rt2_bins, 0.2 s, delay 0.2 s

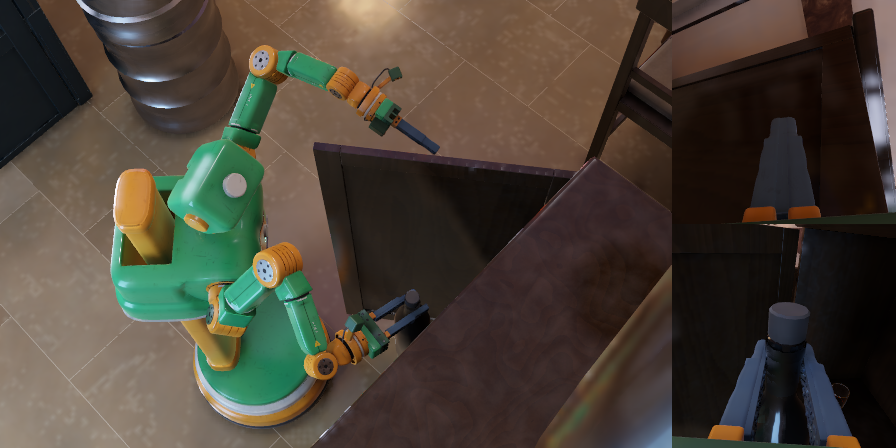R 455 -183 1045, 80 57 -17, 58 -81 1, 27. L 503 144 1072, 79 -53 -30, 14 -32 94, 0. Camera 423 -767 2712, -7 41 -91, 100 -1 -8

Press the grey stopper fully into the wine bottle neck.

0 128 128 125 128 128 128 255 128 128 125 128 128 128 254
